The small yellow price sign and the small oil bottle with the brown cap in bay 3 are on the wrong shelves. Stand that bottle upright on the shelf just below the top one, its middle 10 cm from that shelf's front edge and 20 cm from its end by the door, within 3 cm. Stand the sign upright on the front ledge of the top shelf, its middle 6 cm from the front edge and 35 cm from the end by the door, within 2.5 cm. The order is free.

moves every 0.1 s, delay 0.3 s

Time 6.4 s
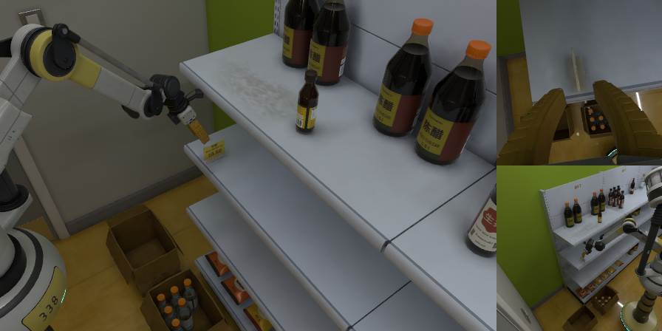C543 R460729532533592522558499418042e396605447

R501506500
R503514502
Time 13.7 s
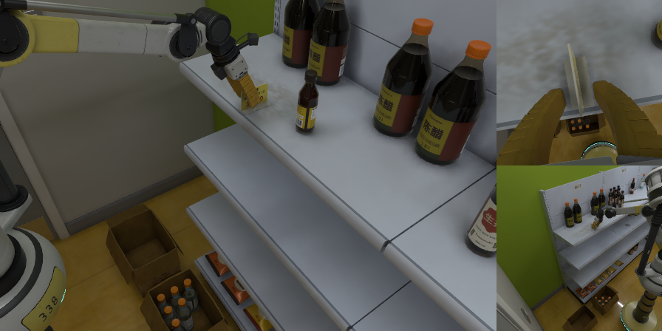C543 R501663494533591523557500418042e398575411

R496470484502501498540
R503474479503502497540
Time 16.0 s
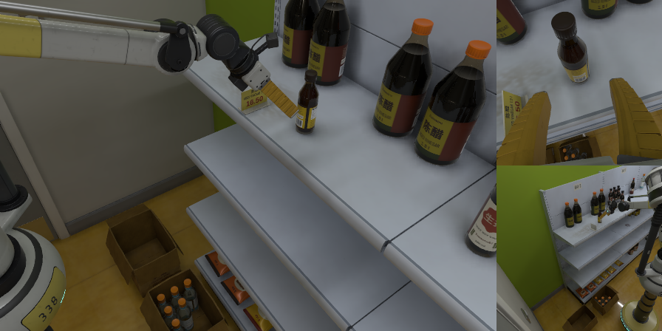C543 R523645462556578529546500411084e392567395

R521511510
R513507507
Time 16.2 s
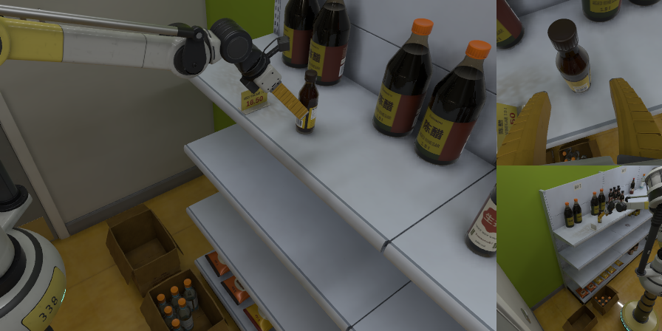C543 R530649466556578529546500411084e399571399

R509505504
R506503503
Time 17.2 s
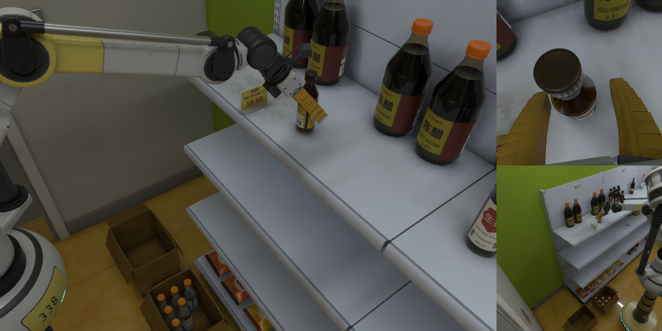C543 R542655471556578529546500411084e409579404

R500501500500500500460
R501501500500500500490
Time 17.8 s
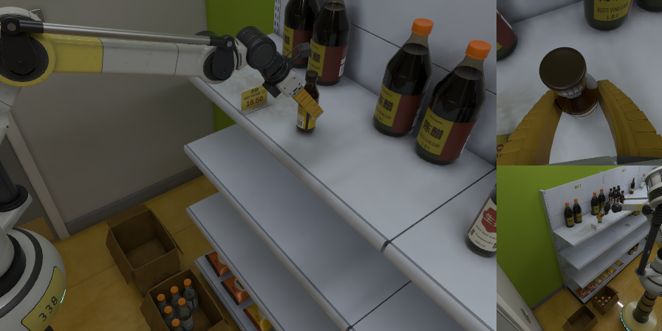C543 R541654471556578529546500411049e409579404

R497492498
R495488498
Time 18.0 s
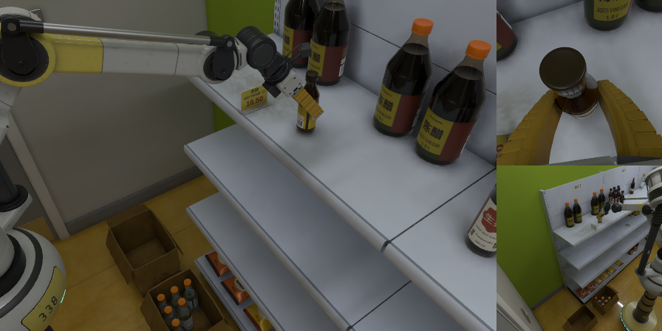C543 R541654471556578529546500411049e409579404

R494487498
R496490498
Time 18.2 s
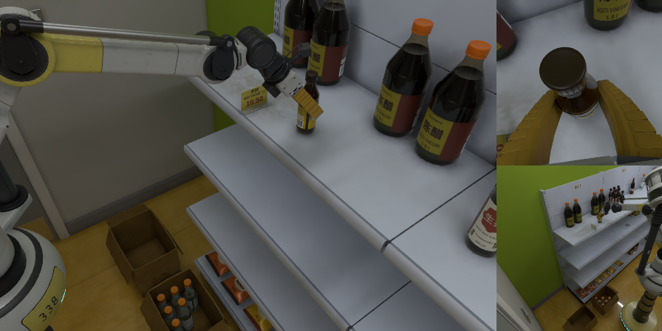C543 R541654471556578529546500411049e409579404

hold
hold
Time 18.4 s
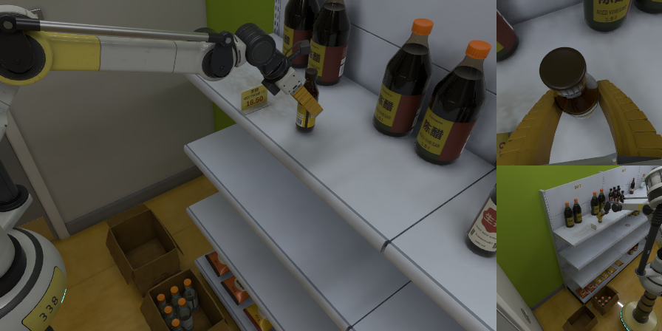C543 R540652471556578529546500411049e408578403

hold
R494497499
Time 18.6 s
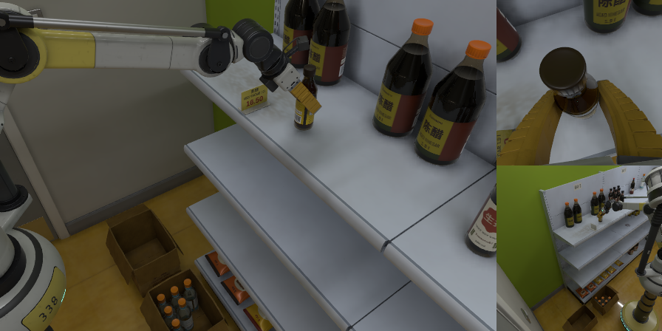C543 R539650470556578529546500411049e406577402

R486495498
R473492496
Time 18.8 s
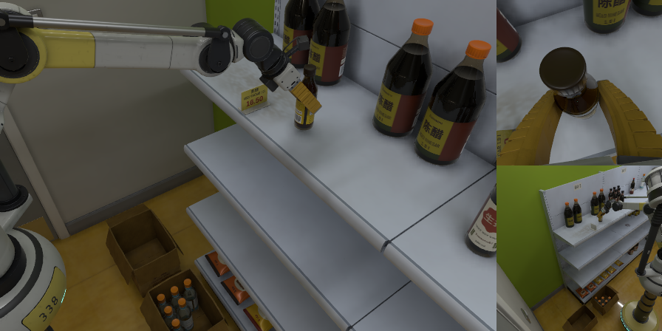C543 R540650470556578529546500411049e406577402

R462490494500499500500
R452492493
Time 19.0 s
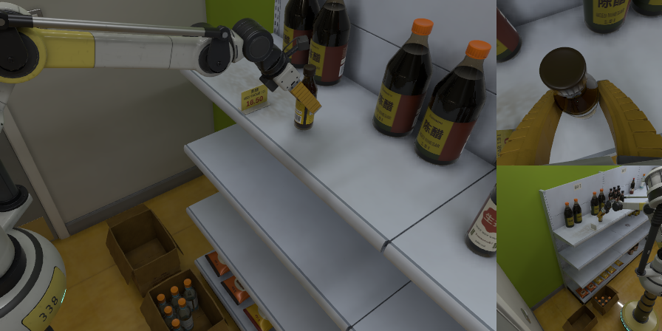C543 R539650470556578529546500411049e406576402

R448495492500499501500
R447500493500498501500
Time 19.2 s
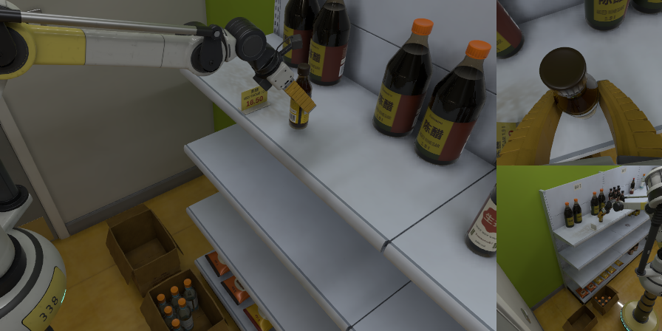C543 R534648469556578529546500411049e402573401

R447505496
R450514501499498501500
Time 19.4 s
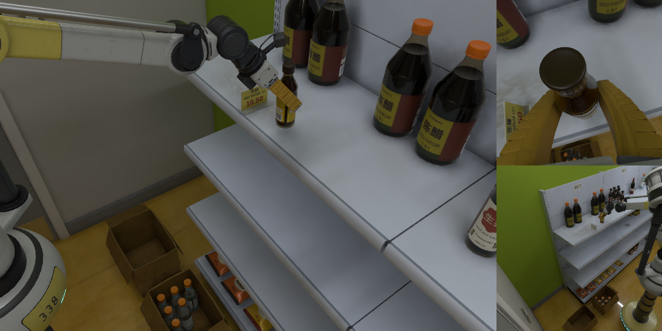C543 R524647468556577529546500411049e394568398

R454524506499497501500
R463533511499497501500
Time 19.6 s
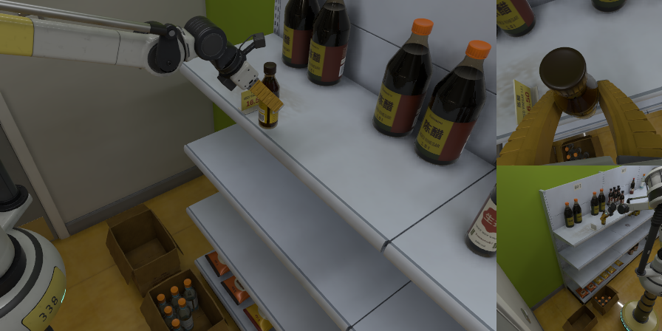C543 R513646466556577530547500412049e386564394

R469540515500497501500
R475544518500497501500
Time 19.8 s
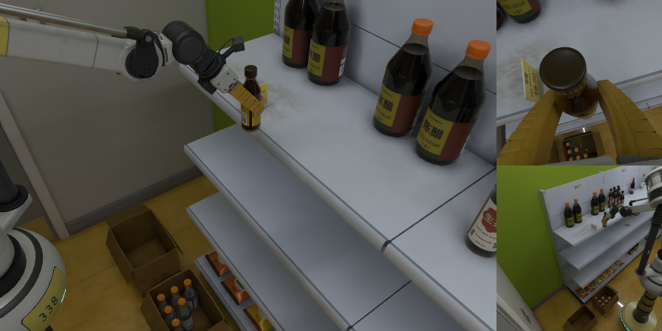C543 R502649466556577531548500412049e379561391

R481544520500497502500
R483545521499497502500
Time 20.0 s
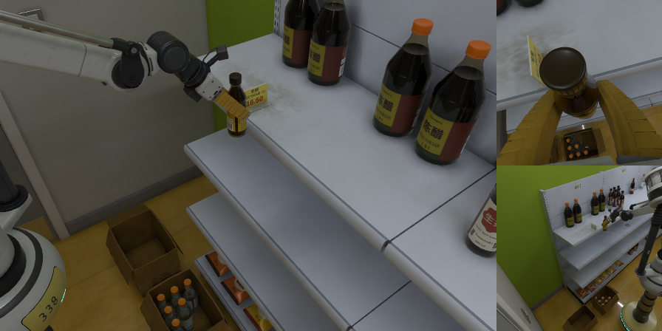C543 R494656468555577532550500414049e377561391

R484546521499497501500
R486545521500497501500
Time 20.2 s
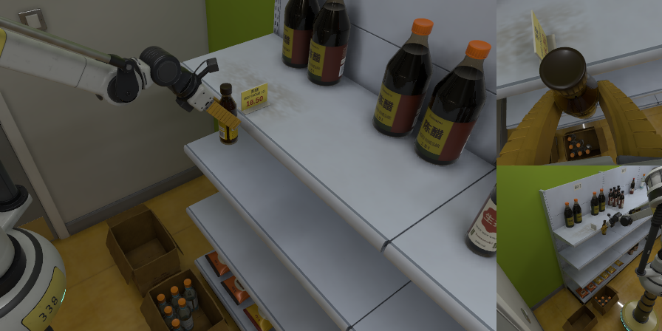C543 R488666472555577533552500415049e379562395

R487546522500497501500
R489545524500497501500
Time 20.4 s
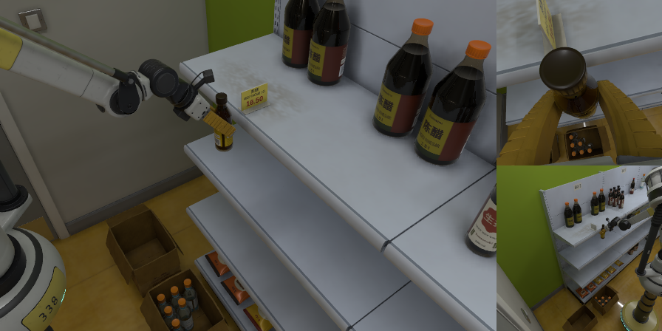C543 R484676477553577534554500416049e383564400

R491544526499497501500
R493543528499497501500
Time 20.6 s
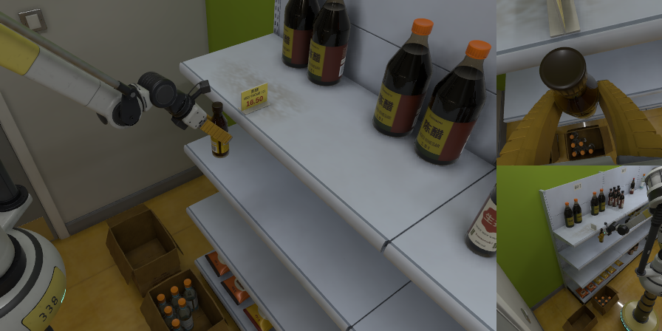C543 R481686481553577535556500417049e388568406

R497541529500497501500
R500539532500496501500
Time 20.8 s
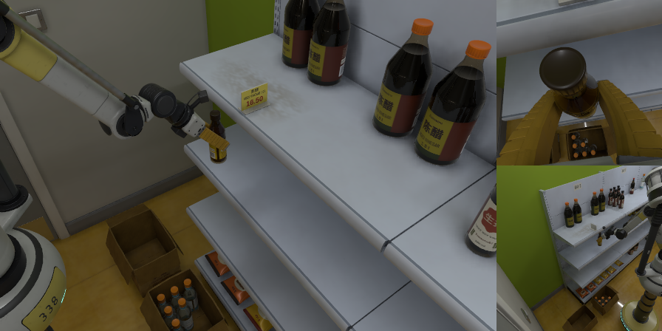C543 R479696486552577536557500418049e393574413

R504538535500496501500
R508535538500497501500
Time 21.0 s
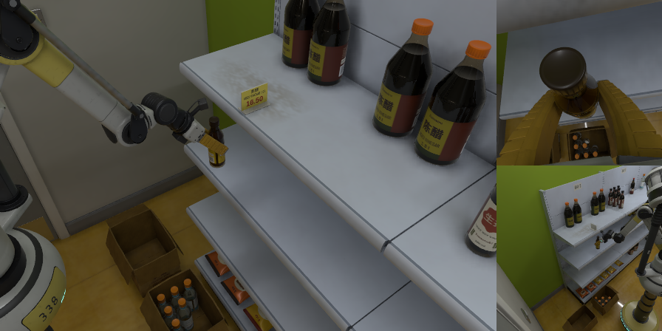C543 R478706493551577537559499419049e398580421

R511531540500497500500
R514527541500497500500
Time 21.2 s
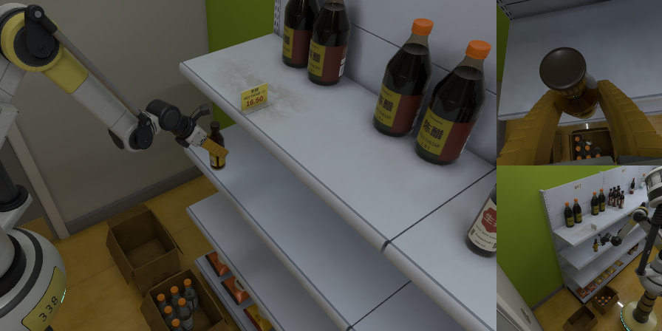C543 R478715499550577539561500421049e402588427

R515524542500497500500
R515521537500497500500
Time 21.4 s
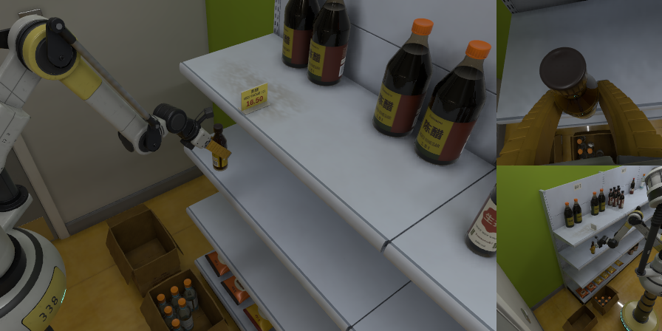C543 R479723508549578540563500422049e405596433

R513518529
R509515518501499500500
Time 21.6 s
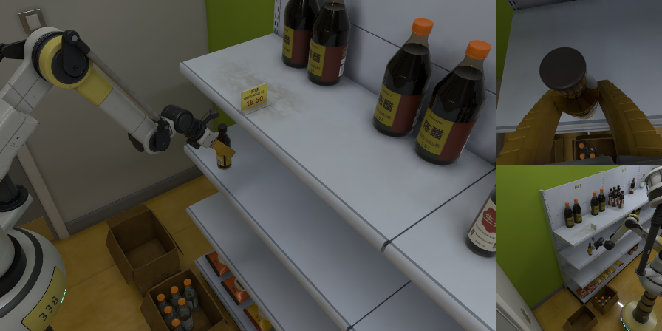C543 R482730517548578540564500424049e407604438

R505513509501499500500
R502510503
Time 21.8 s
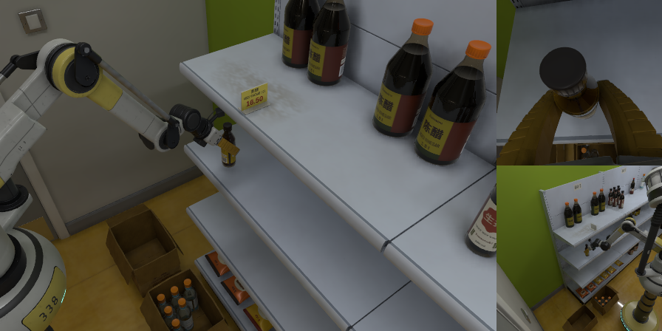C543 R486735525547578541566499425049e409612442

R500506500
R499502500
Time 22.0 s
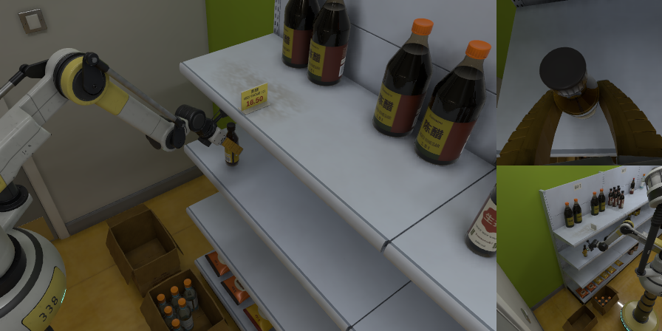C543 R488739530547578541566500425049e410618444

hold
R500501500
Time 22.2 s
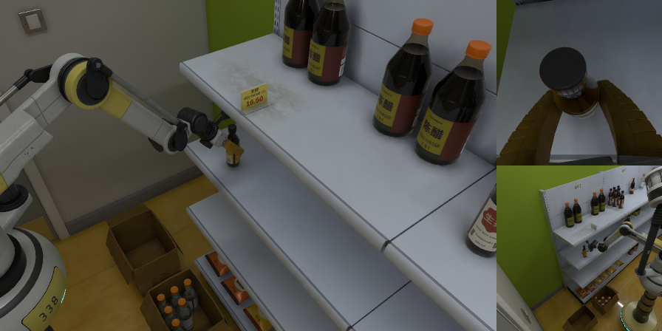C543 R489741531547578542567500426049e411621445

hold
R500499500
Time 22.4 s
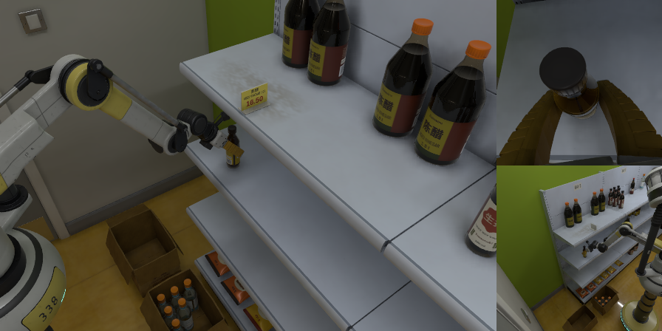C543 R488742531547578542567500426049e411621445

hold
hold
hold
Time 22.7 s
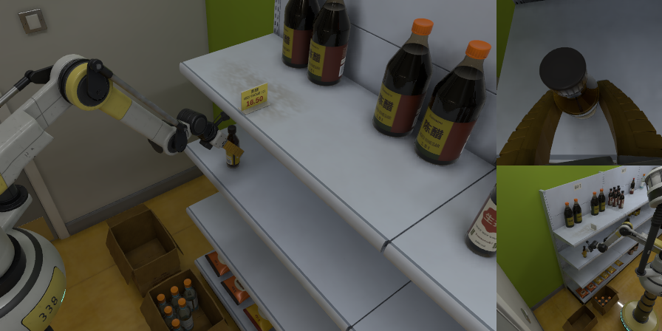C543 R488742531547578542567500426049e411621445

R500500500500500500538
hold
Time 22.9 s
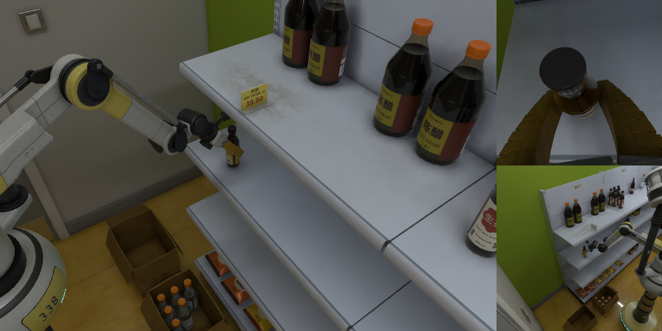C543 R488742531547578542567500426049e411621445

hold
hold
hold
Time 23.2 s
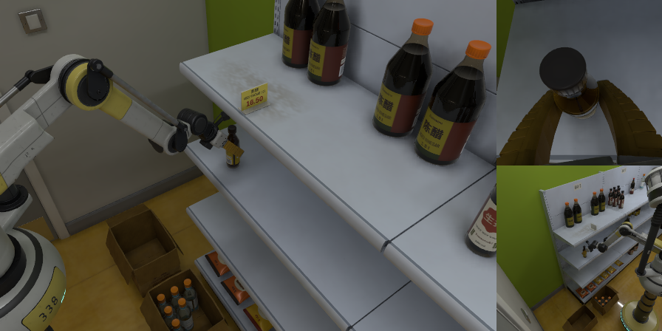C543 R488742531547578542567500426049e411621445

hold
hold
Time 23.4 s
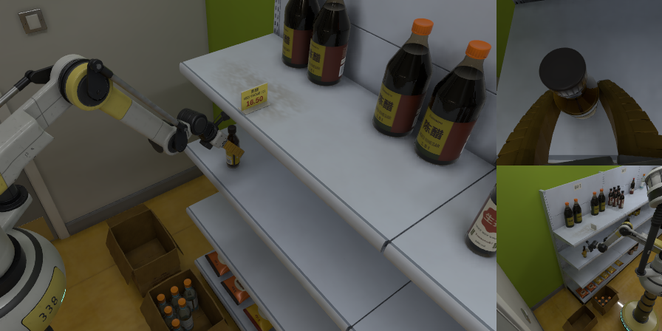C543 R488742531547578542567500426063e411621445

R497498497
R492496493
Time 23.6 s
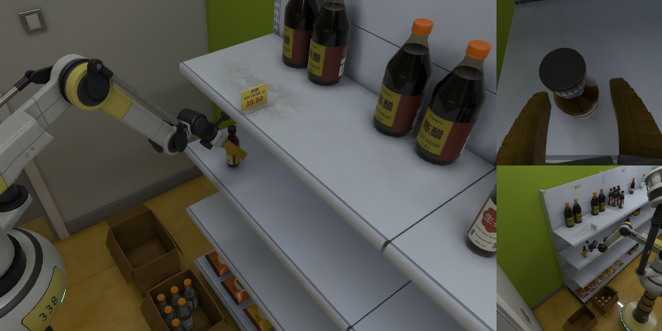C543 R488742531547578542567500426085e411621445

R483490485
R475484478
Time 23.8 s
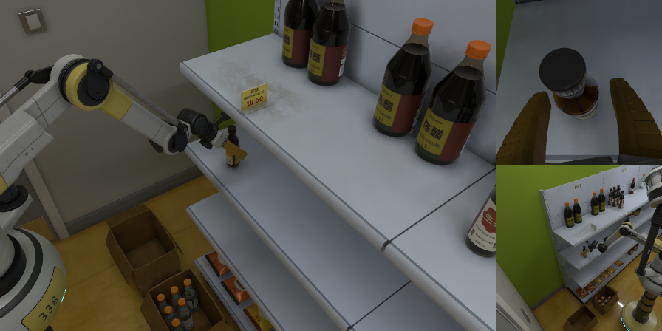C543 R488742531547578542567500426085e411621445

R468478471
R466477469
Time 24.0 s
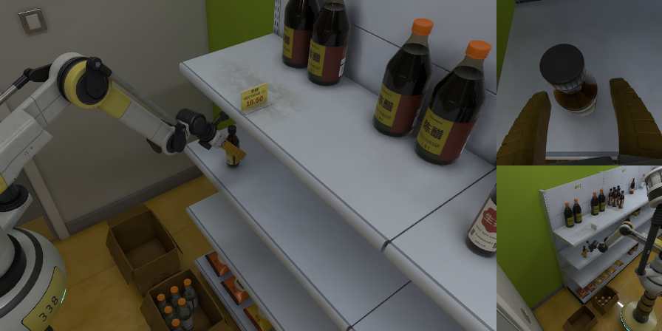C543 R487741529547578542567500426085e410619445

R467478470
R469479472
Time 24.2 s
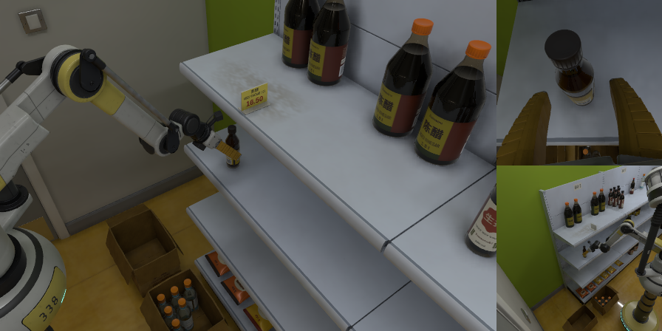C543 R482738525547578542567500426085e408613443

R477484478
R485490486
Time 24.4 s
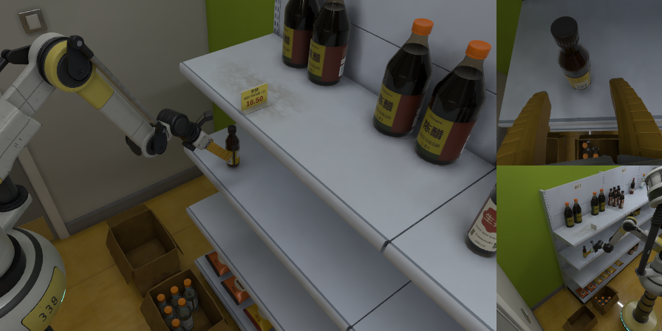C543 R474733518547577543567500426085e405605441

R493496494
R498499498
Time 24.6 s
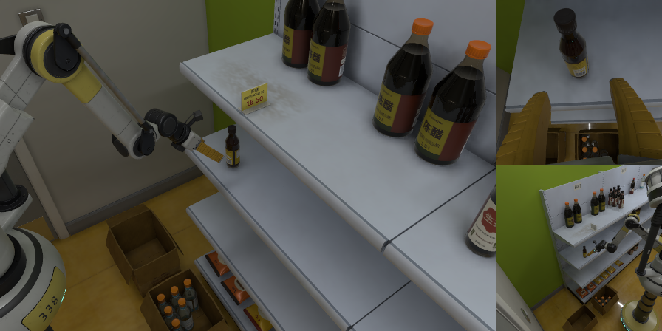C543 R468728512547577543567500426085e402598438

hold
R500500500
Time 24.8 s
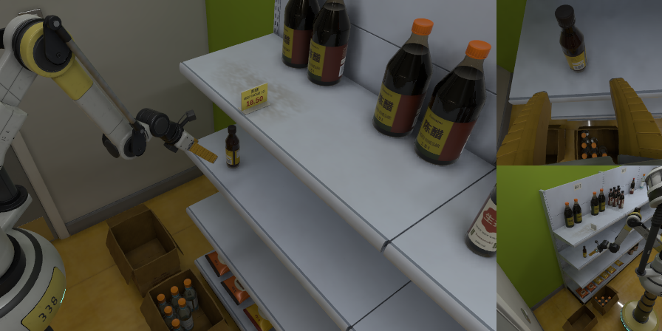C543 R464726509547578542567500426085e400595436

hold
hold
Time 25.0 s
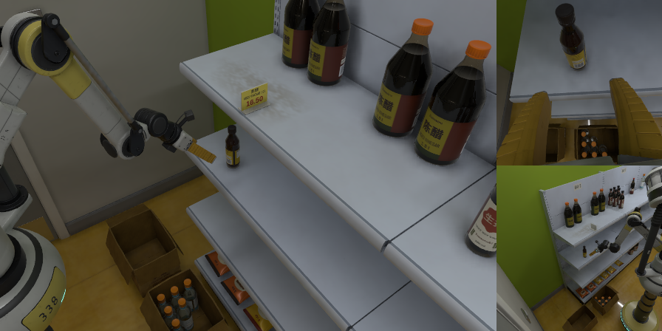C543 R463725508547578542567500426085e400594436

hold
hold
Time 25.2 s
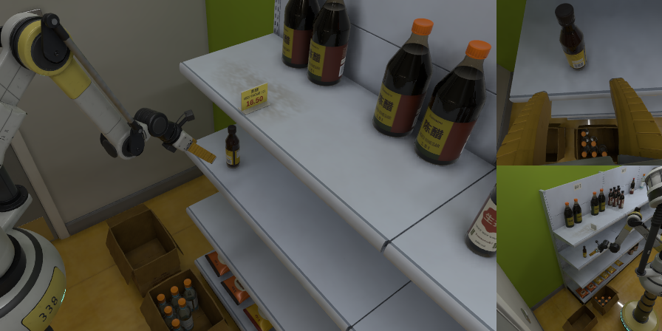C543 R463725508547578542567500426085e400594436

hold
hold
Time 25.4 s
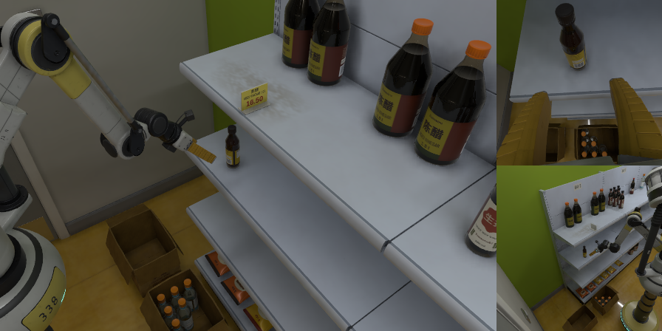C543 R463725508547578542567500426085e400594436

hold
hold
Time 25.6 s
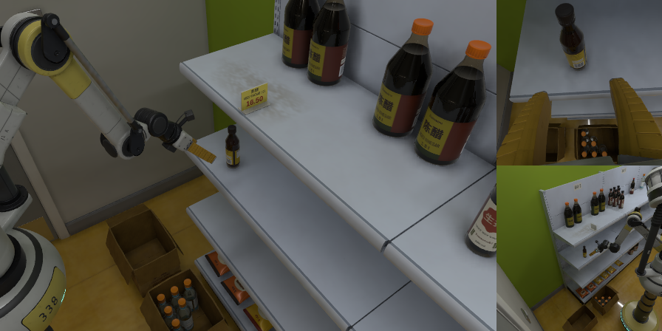C543 R463725508547578542567500426085e400594436

done
